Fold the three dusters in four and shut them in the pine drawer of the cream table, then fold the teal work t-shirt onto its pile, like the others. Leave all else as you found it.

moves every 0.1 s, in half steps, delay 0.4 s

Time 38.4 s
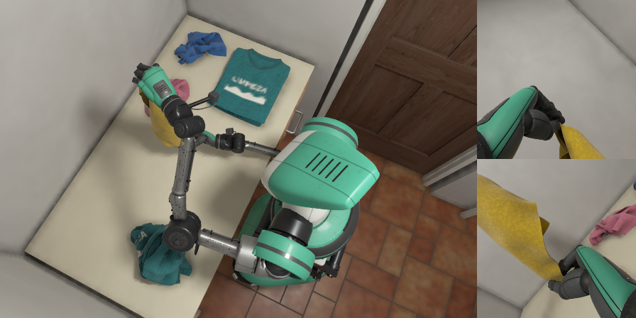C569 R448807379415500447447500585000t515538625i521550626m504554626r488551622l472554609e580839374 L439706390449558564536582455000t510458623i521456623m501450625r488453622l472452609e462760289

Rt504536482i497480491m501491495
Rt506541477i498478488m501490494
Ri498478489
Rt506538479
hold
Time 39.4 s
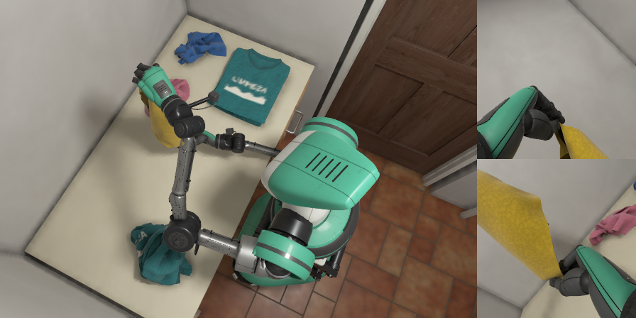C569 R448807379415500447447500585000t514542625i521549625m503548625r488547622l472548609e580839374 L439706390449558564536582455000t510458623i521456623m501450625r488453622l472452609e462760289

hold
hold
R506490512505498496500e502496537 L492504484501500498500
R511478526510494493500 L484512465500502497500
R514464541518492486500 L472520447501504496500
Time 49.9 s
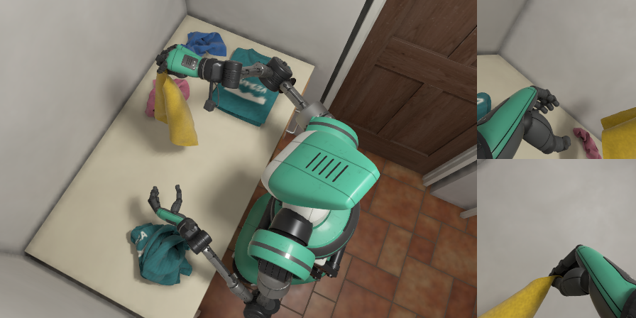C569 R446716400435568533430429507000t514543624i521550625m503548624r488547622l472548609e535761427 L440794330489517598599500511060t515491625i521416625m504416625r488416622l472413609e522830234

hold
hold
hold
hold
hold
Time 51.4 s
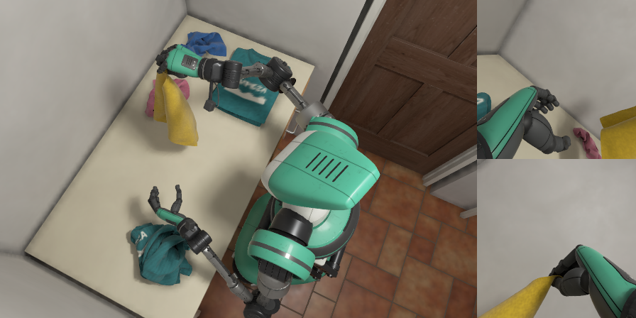C569 R446716400435568533430429507000t514543624i521550625m503548624r488547622l472548609e535761427 L440794330489517598599500511060t515491625i521416625m504416625r488416622l472413609e522830234

hold
hold
hold
hold
hold
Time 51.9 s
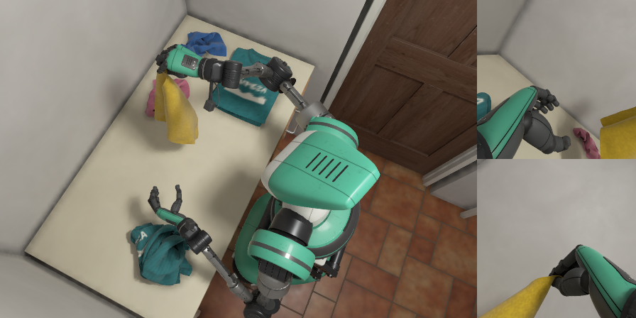C569 R446716400435568533430429507000t514543624i521550625m503548624r488547622l472548609e535761427 L440794330489517598599500511060t515491625i521416625m504416625r488416622l472413609e522830234

hold
hold
hold
hold
hold
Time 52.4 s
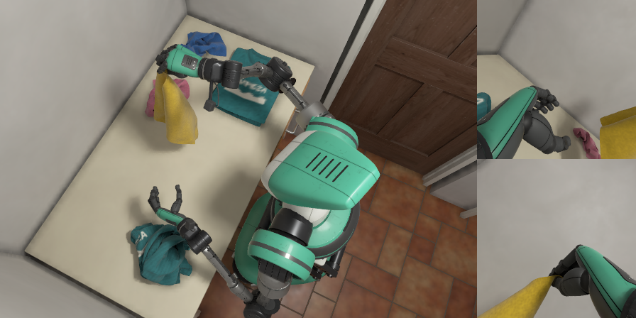C569 R446716400435568533430429507000t514543624i521550625m503548624r488547622l472548609e535761427 L440794330489517598599500511060t515491625i521416625m504416625r488416622l472413609e522830234

hold
hold
hold
hold
hold
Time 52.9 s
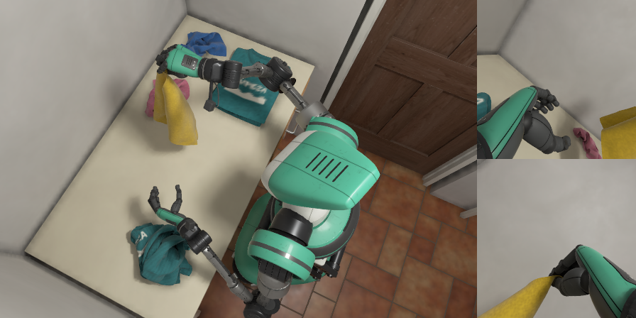C569 R446716400435568533430429507000t514543624i521550625m503548624r488547622l472548609e535761427 L440794330489517598599500511060t515491625i521416625m504416625r488416622l472413609e522830234

hold
hold
hold
hold
hold
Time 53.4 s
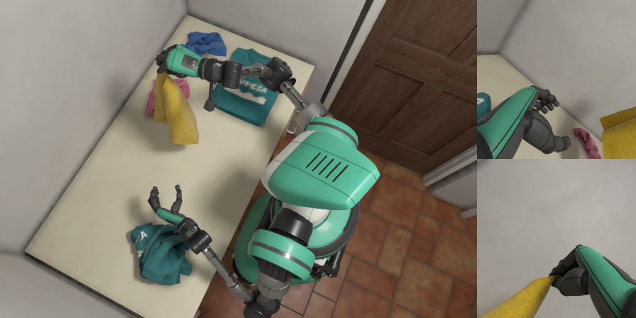C569 R446716400435568533430429507000t514543624i521550625m503548624r488547622l472548609e535761427 L440794330489517598599500511060t515491625i521416625m504416625r488416622l472413609e522830234

hold
hold
hold
hold
hold
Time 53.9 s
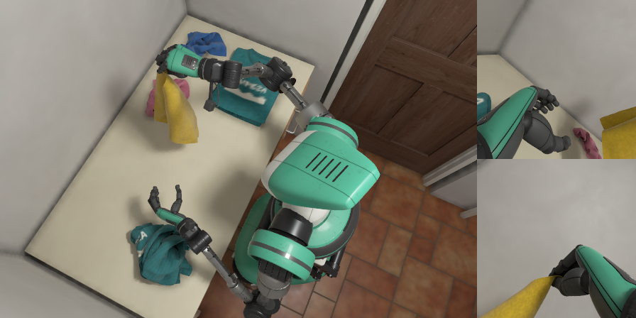C569 R446716400435568533430429507000t514543624i521550625m503548624r488547622l472548609e535761427 L440794330489517598599500511060t515491625i521416625m504416625r488416622l472413609e522830234

hold
hold
hold
hold
hold
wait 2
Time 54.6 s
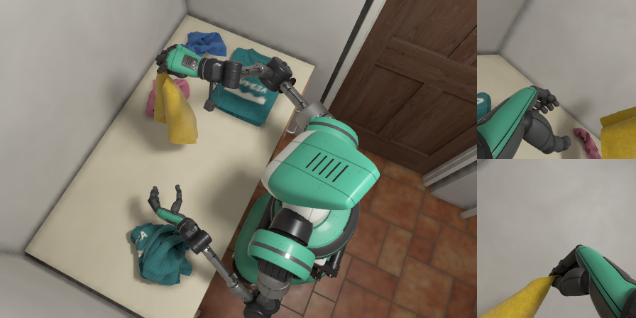C569 R446716400435568533430429507000t514543624i521550625m503548624r488547622l472548609e535761427 L440794330489517598599500511060t515491625i521416625m504416625r488416622l472413609e522830234

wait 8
R503500500500496500500
R504500498500490500500
R505500496500484500500
R507500498500480500500
R507500498500478500500
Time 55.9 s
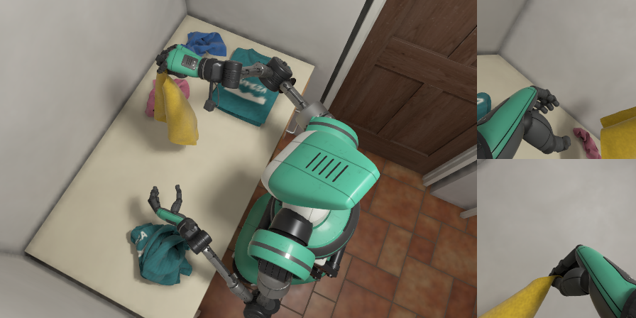C569 R446716400435568533430429507000t514543624i521550625m503548624r488547622l472548609e535761427 L440794330489517598599500511060t515491625i521416625m504416625r488416622l472413609e522830234

R506500495500478500500
R506500495500478500500
R507502498500478500500
R507502498500478500500
R505500496500478500500
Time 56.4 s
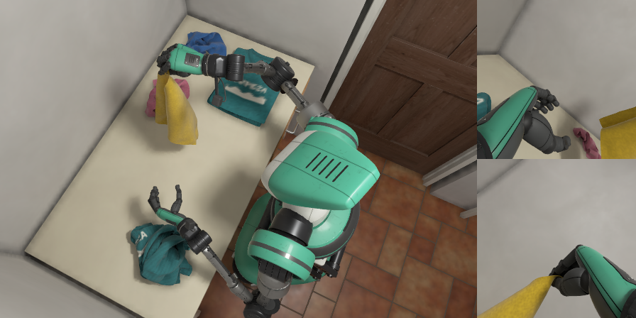C569 R447716399431568523430429497000t513543624i521550625m503548624r488547622l472548609e538764429 L440794330489517598599500511060t515491625i521416625m504416625r488416622l472413609e522830234

R505500496498478499500
R505500496500478500500
R505500496500478500500
R505502496500478500500e506506505
R505500496499478502500
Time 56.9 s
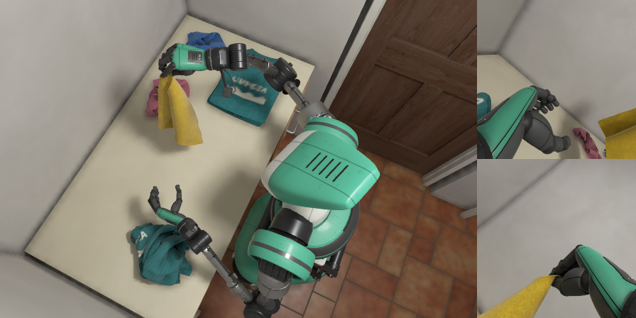C569 R449717397427568509431429483000t513543624i521549625m503548624r488547622l472548609e541768431 L440794330489517598599500511060t515491625i521416625m504416625r488416622l472413609e522830234

R505502496498478499500
R506500495498478499500
R505500496500478500500
R505500496500478500500
R505502496500478500500m502490495
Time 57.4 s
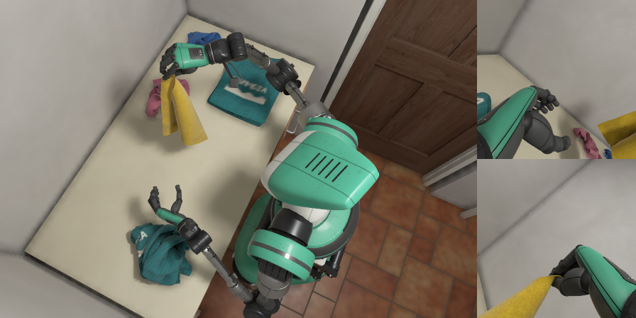C569 R450717396427568496435430471000t513543624i521549625m503549625r488547622l472548609e542770432 L440794330489517598599500511060t515491625i521416625m504416625r488416622l472413609e522830234

R505502496500478500500
R504502495500478500500
R504500495498478499500
R504502495500478500500
R504500498500478500500
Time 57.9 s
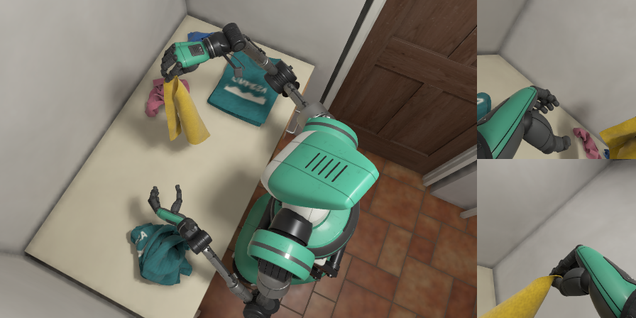C569 R451718394430568480443430457000t513543624i521549625m504549625r488547622l472548609e541772431 L440794330489517598599500511060t515491625i521416625m504416625r488416622l472413609e522830234

R504502498500480500500
R502500497500484500500
R502500497500488500500
R502498497500492500500
hold
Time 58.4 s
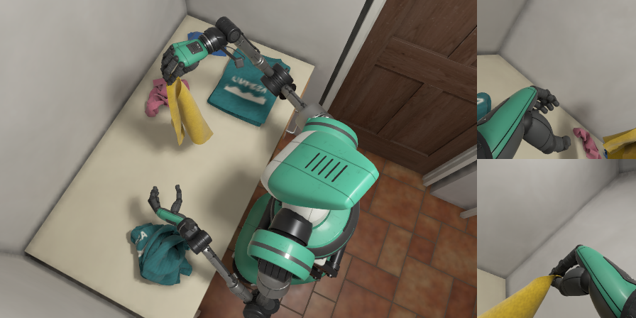C569 R453718392435569466453430447000t514543624i522549625m507549625r488547622l472548609e538773429 L440794330489517598599500511060t515491625i521416625m504416625r488416622l472413609e522830234

hold
hold
hold
hold
hold
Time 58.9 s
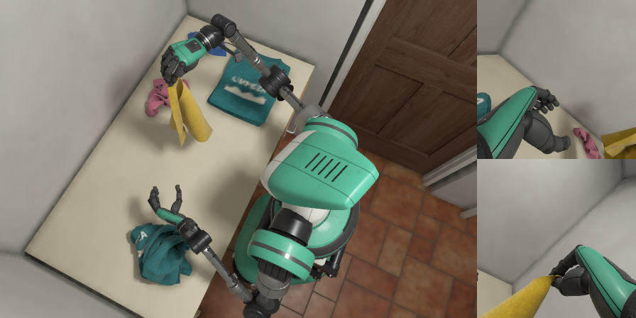C569 R453719391439568460459430442000t514543624i522549625m507550625r488547622l472548609e536772427 L440794330489517598599500511060t515491625i521416625m504416625r488416622l472413609e522830234

hold
hold
hold
hold
L504494511500504500500t500495500i500505500m500505500r500505500l500506500
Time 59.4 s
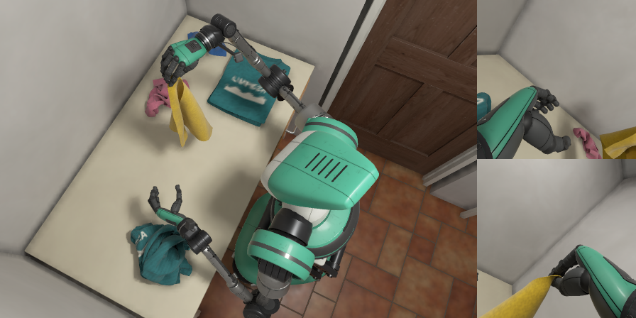C569 R453719391439568460459430442000t514543624i522549625m507550625r488547622l472548609e536772427 L440794330489517598599500511060t515491625i521416625m504416625r488416622l472413609e522830234

L508488523501510498500
L511482538501514498500t500495500i500505500m500505500r500505500l500505500e460492503
L513480550503518500500t500496500i500505500m500505500r500505500l500504500
L514482555502520501500t500496500
L514484555502520501500t500499500i500501500m500501500
L514486555501520498500t500491499i500505500m500503500
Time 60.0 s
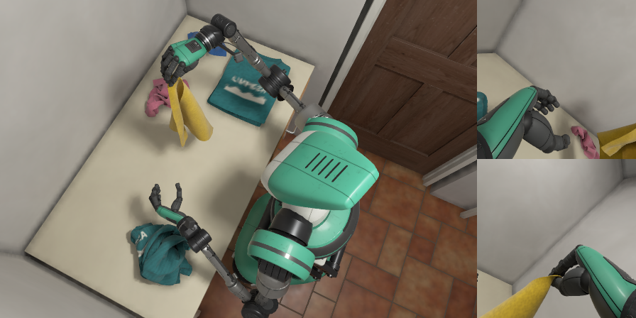C569 R453718391439568460459430442000t514543624i522549625m507550625r488547622l472548609e536772427 L441793333493517598600500507053t515487625i521419625m504419625r488420622l472418609e520830235

L514490555501522498500t500498500i500501500m500501500
L515492556502522501500t500493499i500504500m500502500
L514494555502520501500t500503500i500498500m500499500
L514498555501512498500
L515502556501506498500i500498500
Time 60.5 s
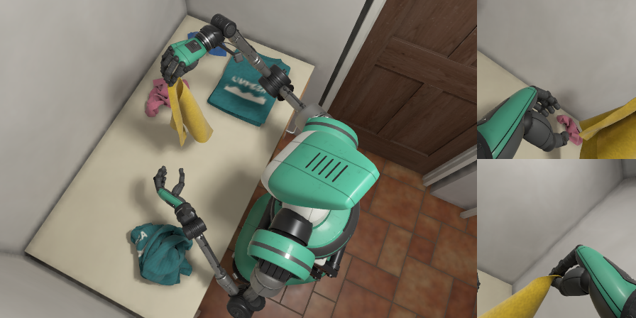C569 R453719391439569460459430442000t514543624i522549625m507550625r488547622l472548609e536772427 L445788347510515598600500490042t515482624i521425625m504424625r488424622l472422609e507828239

L515504556
L514506555
L511506546
L509506532
L505504516
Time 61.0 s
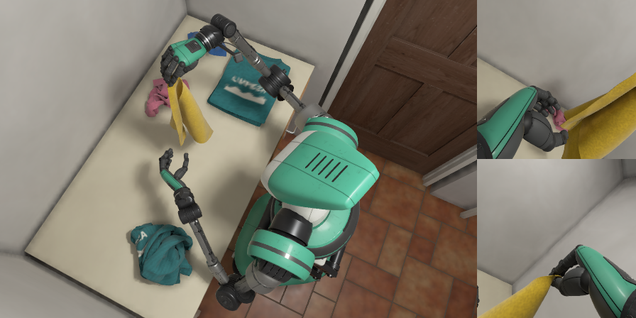C569 R453719391439569460459430442000t514543624i522549625m507550625r488547622l472548609e536772427 L449787360523514596597499476041t515481624i521425625m504425625r488424622l472422609e499828248

hold
hold
hold
hold
hold
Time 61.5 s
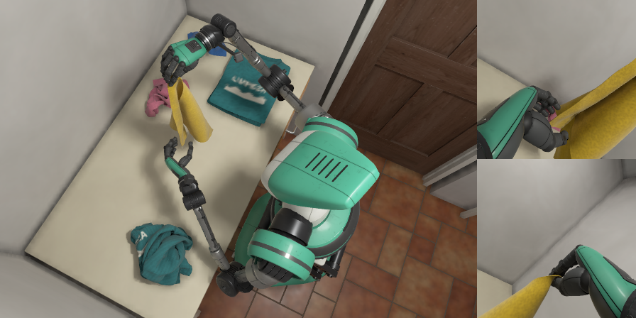C569 R453719391439569460459430442000t514543624i522549625m507549625r488547622l472548609e536772427 L452789372524514596597499476042t515482624i521425625m504424625r488424622l472422609e499831258

Lt500499500m500501500r500501499l500501500
Lt500495500i500505500m500505500r500506499l500505500
Lm500505500l500505500
Lt500496500i500505500m500505500l500505500
Lt500496500i500505500m500505500r500504500l500505500
Li500505500m500505500r500504500l500505500
Lt500496500i500505500m500505500r500504500l501505500
Lt500496500i500505500m500505500r500504500l501505500
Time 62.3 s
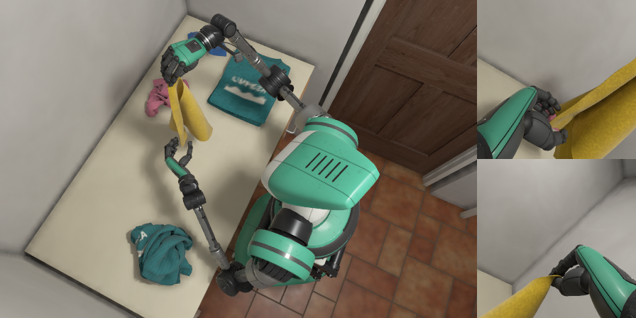C569 R453719391439568460459430442000t514543624i522549625m507549625r488547622l472548609e536772427 L452789372524514596597499476034t515478624i521429625m504428625r488429621l472426609e499831258

Lt500496500i500505500m500505500r500504500l500505500
Lt500496500i500505500m500505500r500504500l500505500
Lt499496500i500505500m500506500r500504500l500505500
Lt499496500i500505500m500506500r500504500l500505500
Lt500496500i500505500m500506500r500504500l500505500
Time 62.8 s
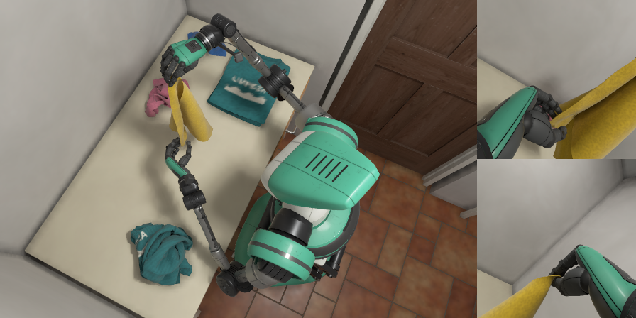C569 R453719391439568460459430442000t514543624i522549625m507549625r488547622l472548609e536772427 L452789372524514596597499476021t515473624i521436625m504436626r488435621l473434609e499831258

Lt500495500i500505500m500506500r500504500l500505500
Lt500495500i500506500m500506500r500504500l500505500
Lt500495500i500506499m500506499r500504500l500505500
Lt500495500i500506498r500504500l500505500
Lt500494499r500504500
